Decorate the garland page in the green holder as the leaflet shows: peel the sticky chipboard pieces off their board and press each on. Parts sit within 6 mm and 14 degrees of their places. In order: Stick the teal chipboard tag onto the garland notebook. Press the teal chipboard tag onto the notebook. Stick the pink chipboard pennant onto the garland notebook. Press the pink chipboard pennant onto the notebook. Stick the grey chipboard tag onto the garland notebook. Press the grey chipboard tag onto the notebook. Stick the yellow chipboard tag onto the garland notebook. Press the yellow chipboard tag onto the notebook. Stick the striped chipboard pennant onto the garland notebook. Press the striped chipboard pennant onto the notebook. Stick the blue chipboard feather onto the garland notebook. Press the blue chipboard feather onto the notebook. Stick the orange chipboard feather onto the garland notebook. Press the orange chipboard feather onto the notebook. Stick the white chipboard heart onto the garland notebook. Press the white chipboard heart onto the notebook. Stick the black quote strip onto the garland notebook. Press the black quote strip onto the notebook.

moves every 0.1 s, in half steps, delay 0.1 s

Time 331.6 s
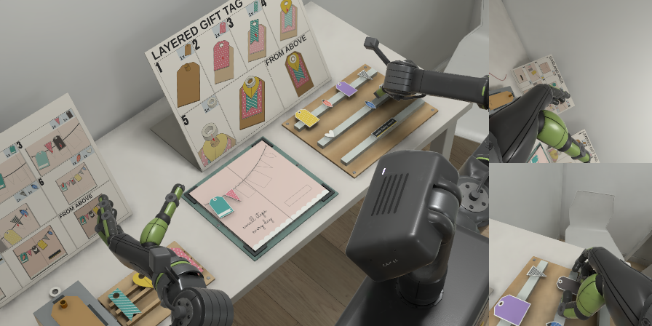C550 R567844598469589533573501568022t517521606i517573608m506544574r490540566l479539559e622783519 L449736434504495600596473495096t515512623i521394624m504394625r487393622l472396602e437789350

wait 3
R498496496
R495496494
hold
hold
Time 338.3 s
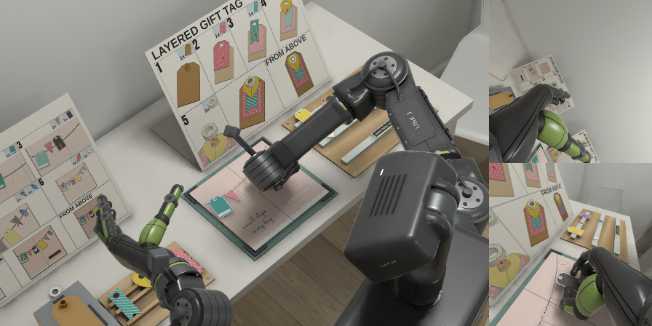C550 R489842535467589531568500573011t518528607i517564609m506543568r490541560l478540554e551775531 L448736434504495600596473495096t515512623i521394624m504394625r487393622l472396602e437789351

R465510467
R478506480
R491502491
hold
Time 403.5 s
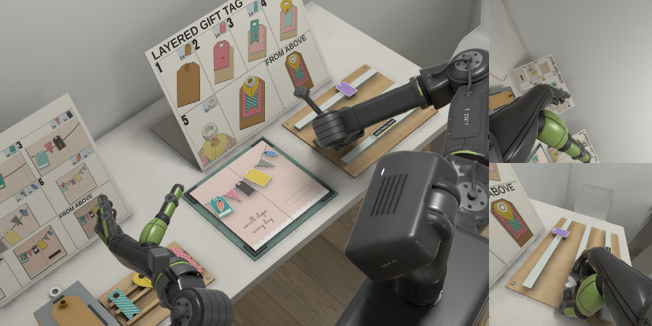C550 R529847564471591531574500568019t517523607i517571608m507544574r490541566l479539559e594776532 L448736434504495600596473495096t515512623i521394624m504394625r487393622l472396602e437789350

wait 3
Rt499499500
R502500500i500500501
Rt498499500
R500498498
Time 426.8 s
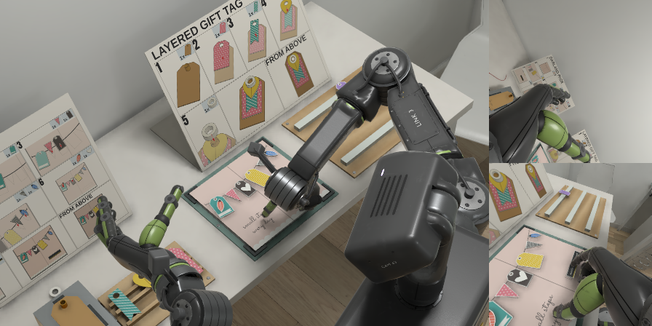C550 R501843513464592518573515567056t515498624i516595625m506543574r490540566l479539560e553772532 L448736434504495600596473495096t515512623i521394624m504394625r487393622l472396602e437789350

R502502500
R504486500
R508464499500500502500i498499500e512476501
R528448495506500499500i500499500e512452497
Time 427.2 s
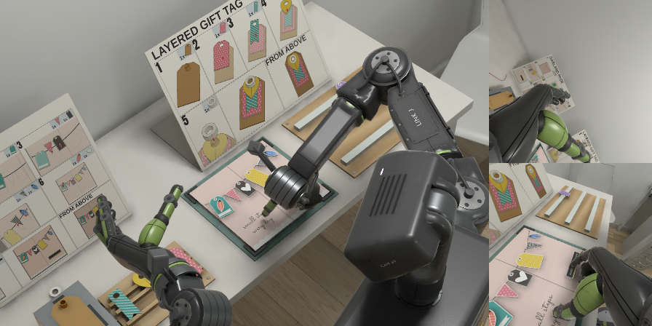C550 R502841513464592518573515567056t515498624i515596625m506543574r490540566l479539560e553771532 L448736434504495600596473495096t515512623i521394624m504394625r487393622l472396602e437789350

R551446491512500497500e513438493
R563454488516502497500i501500500e511444491
R565466488518502494500e505456491
R557474491516500495500e499458486
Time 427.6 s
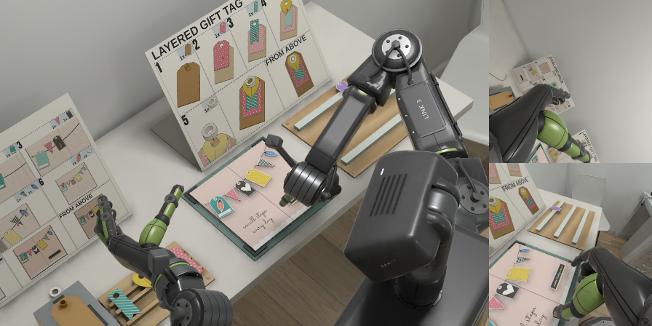C550 R513830511466590527573507568056t515498624i515595625m506543574r490540566l479539560e556760530 L448736434504495600596473495096t515512623i521394624m504394625r487393622l472396602e437789350

R543480492512500495500
R526488496
hold
hold
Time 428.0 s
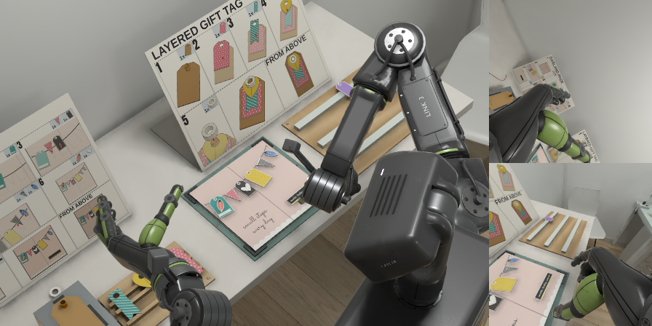C550 R520827510469589533573500568056t515498624i515595625m506543574r490540566l479539560e557754529 L448736434504495600596473495096t515512623i521394624m504394625r487393622l472396602e437789350

hold
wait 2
R502500498
hold
hold
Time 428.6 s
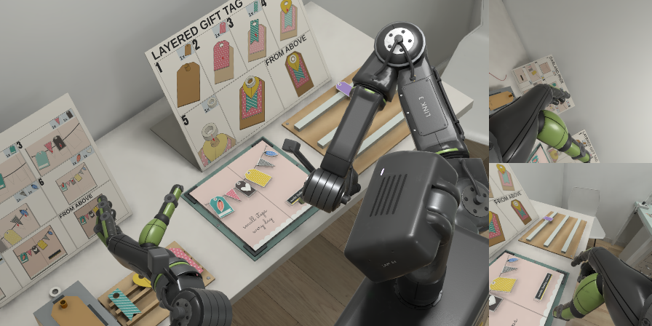C550 R520827510469589533573500568056t515498624i515595625m506543574r490540566l479539560e557754529 L448736434504495600596473495096t515512623i521394624m504394625r487393622l472396602e437789350

hold
hold
hold
hold
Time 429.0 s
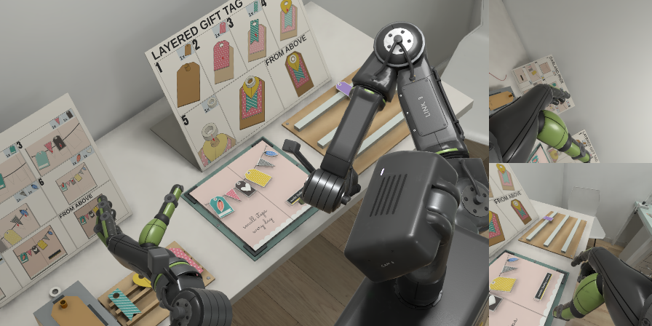C550 R520827510469589533573500568056t515498624i515595625m506543574r490540566l479539560e557754529 L448736434504495600596473495096t515512623i521394624m504394625r487393622l472396602e437789350

hold
hold
hold
hold
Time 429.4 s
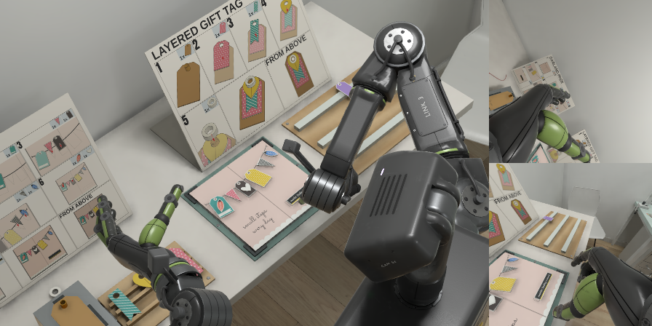C550 R520827510469589533573500568056t515498624i515595625m506543574r490540566l479539560e557754529 L448736434504495600596473495096t515512623i521394624m504394625r487393622l472396602e437789350

done
